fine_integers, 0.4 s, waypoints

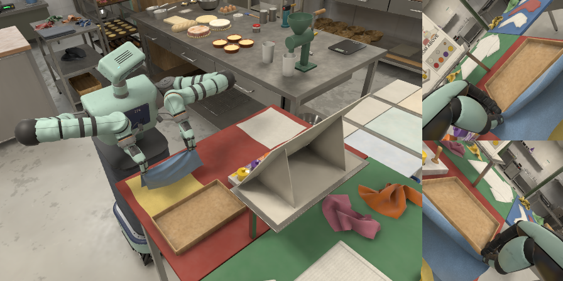R 482 -113 1007, 0 0 -100, 100 0 0, 0, tips 13 39 103, 20 45 106, 3 43 105. L 483 97 1007, 0 0 -100, -100 0 0, 0, tips 13 -37 103, 17 -48 104, 4 -44 105. Base. Camera 1370 -368 1828, -66 43 -62, 59 80 -7
48246,-11254,100743,22249,22174,6,0,1319,3877,10265,2025,4462,10596,326,4326,10527,48277,9657,100728,-22155,22264,-98,0,1348,-3670,10325,1709,-4811,10417,394,-4414,10513,0,0,0

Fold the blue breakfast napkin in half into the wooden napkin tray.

48251,-11357,100729,22327,22095,14,0,1404,4986,9764,1669,3196,10030,377,3815,10263,48283,9555,100737,-22069,22338,-93,0,1405,-4892,9781,1673,-4068,10147,417,-3945,10281,-6,-52,5
